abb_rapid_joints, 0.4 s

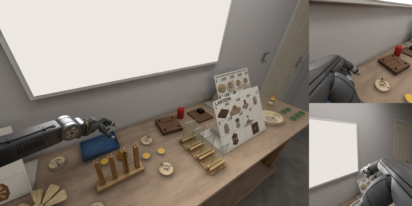R joints 113 59 -57 97 -91 71 -113, 509 -215 675, 37 69 -62, 92 -19 33, 81, tips 13 -10 103, 18 89 104, 3 89 105, -11 90 102, -24 88 86. L joints 17 82 -29 105 72 -26 66, 539 378 210, 32 -60 -73, -89 -46 -1, 45, tips 13 -1 105, 13 -80 106, 5 -37 62, -8 -34 55, -18 -33 50. Torso joints 870. Base. Head 20 31. Camera 138 32 663, 80 29 -52, 34 -94 0
T_ROB_R: MoveAbsJ [113.2,59.0,-56.6,97.5,-90.6,70.5,-113.0], vmax, fine, tool0;
T_ROB_R: g_MoveTo 80.6;
T_ROB_R: Set_thumb [12.5,-10.3,103.3];
T_ROB_R: Set_index [17.8,89.0,104.3];
T_ROB_R: Set_middle [3.3,89.5,105.3];
T_ROB_R: Set_ring [-10.6,89.9,102.2];
T_ROB_R: Set_little [-23.6,87.8,85.8];
T_ROB_L: MoveAbsJ [17.1,82.4,-29.5,104.8,72.2,-25.5,65.7], vmax, fine, tool0;
T_ROB_L: g_MoveTo 44.8;
T_ROB_L: Set_thumb [12.8,-0.9,105.1];
T_ROB_L: Set_index [13.0,-80.0,106.3];
T_ROB_L: Set_middle [5.5,-36.6,61.9];
T_ROB_L: Set_ring [-8.2,-33.7,55.0];
T_ROB_L: Set_little [-18.1,-32.7,49.9];
Set_torso [870.2];
Set_base [0.0,0.0,0.0];
Set_head [20.0,31.3];

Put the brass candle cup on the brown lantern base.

T_ROB_L: MoveAbsJ [21.4,67.0,-32.8,81.6,90.9,-30.0,23.9], vmax, fine, tool0;
T_ROB_L: g_MoveTo 50.9;
T_ROB_L: Set_thumb [12.8,3.7,104.2];
T_ROB_L: Set_index [13.1,-82.8,105.5];
T_ROB_L: Set_middle [5.5,-36.7,62.4];
T_ROB_L: Set_ring [-8.2,-33.8,55.4];
T_ROB_L: Set_little [-17.9,-32.8,50.3];
Set_base [0.1,0.1,0.0];
